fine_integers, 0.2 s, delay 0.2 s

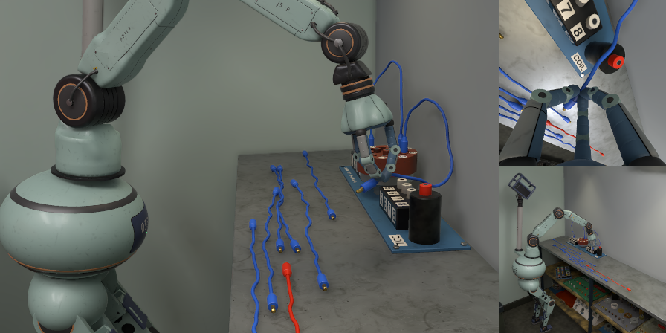R 569 -268 138, 23 -16 -96, 45 -86 25, 0, tips 0 -14 145, 3 2 146, -6 3 142. Base. Camera 331 -1282 432, 0 97 -25, 100 -1 -5
56944,-26836,13807,28253,7142,2781,0,0,-1423,14530,252,182,14634,-573,329,14206,0,0,0

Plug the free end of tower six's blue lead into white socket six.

58221,-23209,16118,27113,4453,6476,4132,0,1767,12235,-3452,-2020,10234,2514,-1462,11111,2,-5,0
